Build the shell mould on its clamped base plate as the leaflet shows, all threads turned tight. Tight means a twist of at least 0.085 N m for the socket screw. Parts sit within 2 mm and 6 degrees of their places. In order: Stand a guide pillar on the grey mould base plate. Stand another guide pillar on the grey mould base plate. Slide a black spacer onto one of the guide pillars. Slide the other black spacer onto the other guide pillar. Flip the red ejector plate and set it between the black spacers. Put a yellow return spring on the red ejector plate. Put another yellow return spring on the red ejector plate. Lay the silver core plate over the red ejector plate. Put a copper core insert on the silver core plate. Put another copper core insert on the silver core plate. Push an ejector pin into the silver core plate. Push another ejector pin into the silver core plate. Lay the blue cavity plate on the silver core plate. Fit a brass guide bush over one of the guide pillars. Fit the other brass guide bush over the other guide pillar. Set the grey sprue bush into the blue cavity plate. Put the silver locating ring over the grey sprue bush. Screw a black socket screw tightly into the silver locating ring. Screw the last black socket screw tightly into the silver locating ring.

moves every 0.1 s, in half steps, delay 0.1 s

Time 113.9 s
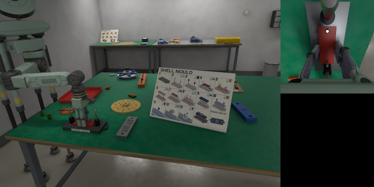C522 R417629472500600500476500403045e327570485

R500502500500500500512
hold
hold
hold
hold
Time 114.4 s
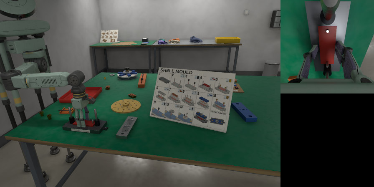C522 R417629472500600500476500403057e327570485

hold
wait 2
R499490502
R501474503
R504456518500502500493
R509442543
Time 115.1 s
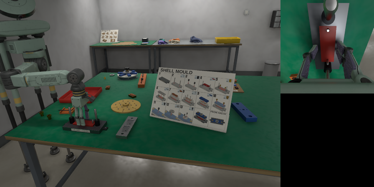C522 R417625472500600500475500403057e327569485

R511446576500504500500
R510466605500506500500
R508486625500508500500
R502500628500508500500
R501508630502508501500
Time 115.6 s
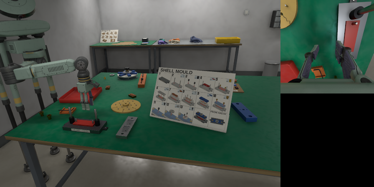C522 R420616498501600499470500405050e329562486

R499512629502508501500e535510507
R501514630502506501500e544510510
R500514623502506501500
R499514615
R499514595502502501500
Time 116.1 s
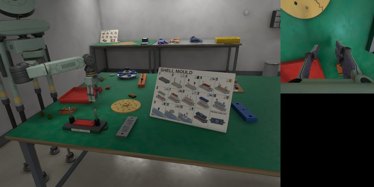C522 R420619533500600499464499407050e339563488

R500510572
R499506552
R499504531
R500502513
hold
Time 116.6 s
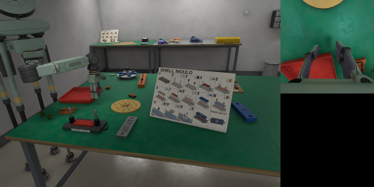C522 R419621548500600500464500407050e348563492

hold
B500501500
B499506499
B497514498
B495523497
B493530496
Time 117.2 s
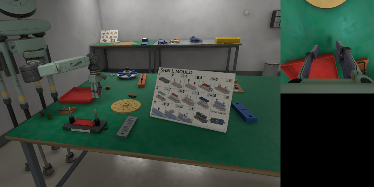C522 R421621551500600500463500407050e349563494

B492533495
B493532496
B494527497
B496519497
B498509498
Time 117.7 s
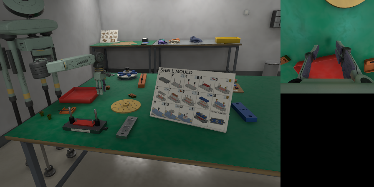C522 R426621564500600500462500407050e353563509

hold
hold
hold
hold
hold
R498500517
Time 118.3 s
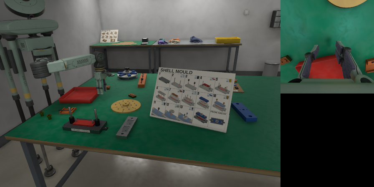C522 R426621565500600500462500408050e354563510

R494500537
R489500562
R487500584
R482500606
R481500619
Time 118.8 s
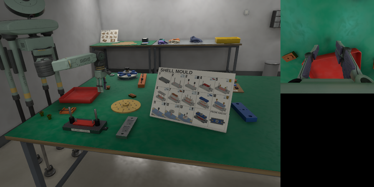C522 R424621578500600500462500408050e360562514

R479500627
R480500623
R479500625e580496570
R480500626500502500500e582502580
R480500623e576500586
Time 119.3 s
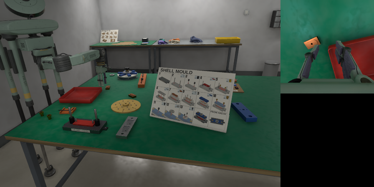C522 R419621612500600500462500408050e382560529

R479500625
R480500623
R480500626
R480500621
R480500621
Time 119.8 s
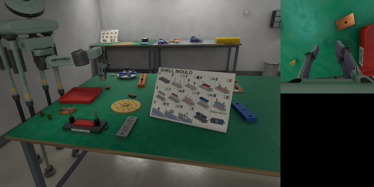C522 R413621646500600499461499408050e401558557

R482500613
R483502604503502499500
R485502592
R488500578
R490500565
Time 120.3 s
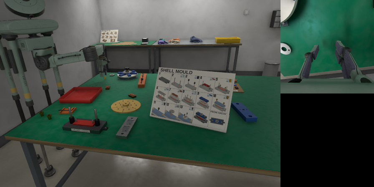C522 R408621675500600499460499408050e409558585

R493500551
R494500537
R496500525
R498500512
hold
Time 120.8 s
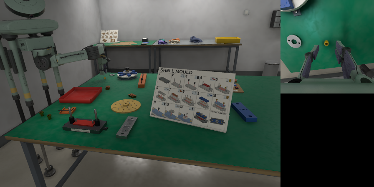C522 R406621689500600500460500408050e409558598

hold
hold
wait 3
R500512500500500500480
R500524500
R500538500e503526499
